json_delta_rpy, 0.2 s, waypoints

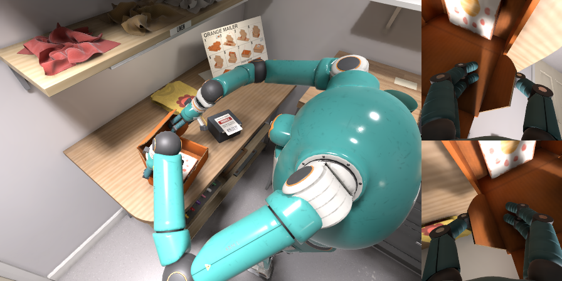R 524 61 948, 53 15 -84, 20 94 29, 47, tips 0 -34 145, 12 32 147, -12 29 146. L 514 248 945, 53 -12 -84, -24 93 -28, 48, tips 0 34 145, 12 -32 147, -12 -31 147. Base. Camera 118 538 1582, 32 -57 -76, -87 -50 2

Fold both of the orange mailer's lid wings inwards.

{"right": {"position": {"x": -3.8, "y": 14.7, "z": -0.9}, "rotation": {"roll": 5.8, "pitch": 0.2, "yaw": -5.7}, "grip": 0.39, "thumb": {"thumb_x": 0.0, "thumb_y": 0.6, "thumb_z": -0.2}, "index": {"index_x": 0.0, "index_y": 0.3, "index_z": 0.0}, "middle": {"middle_x": 0.0, "middle_y": 5.2, "middle_z": 0.9}}, "left": {"position": {"x": -3.0, "y": -14.6, "z": -0.3}, "rotation": {"roll": -6.0, "pitch": -0.6, "yaw": 5.7}, "thumb": {"thumb_x": 0.0, "thumb_y": -1.1, "thumb_z": -0.3}, "index": {"index_x": 0.0, "index_y": -0.4, "index_z": 0.0}, "middle": {"middle_x": 0.0, "middle_y": -0.9, "middle_z": 0.1}}, "base": {"forward": 0.1, "left": -0.2, "turn_left": 0.0}}
